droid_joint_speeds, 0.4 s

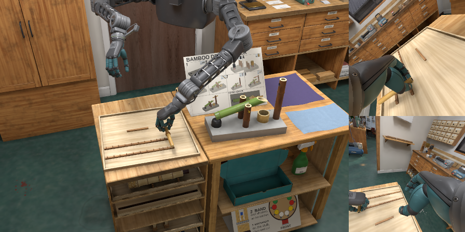R joints 93 15 -91 75 63 -57 71, 679 65 1038, 6 31 -95, 100 5 8, 48, tips 15 15 124, 21 78 126, 4 78 125, -13 79 121. L joints 79 44 -104 66 114 -34 -38, 661 270 792, 1 2 -100, -69 72 1, 11, tips 15 -35 124, 23 -61 125, 7 -61 125, -10 -40 59. Torso joints 388. Base. Camera 1744 968 1786, -70 -42 -58, -51 86 -2

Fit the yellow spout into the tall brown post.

[0.00, 0.00, 0.00, 0.00, 0.00, 0.00, 0.00, 0.50, 0.000, 0.000, 0.000, 0.000, 0.000, 0.000, 0.000, 0.000, 0.000, 0.000, 0.000, 0.000, 0.07, 0.04, 0.01, 0.07, -0.05, -0.05, 0.07, 1.00, 0.000, 0.000, 0.000, 0.000, 0.000, 0.000, 0.000, 0.000, 0.000, 0.000, -0.002, -0.004, 0.000, 0.000, 0.000, 0.000]
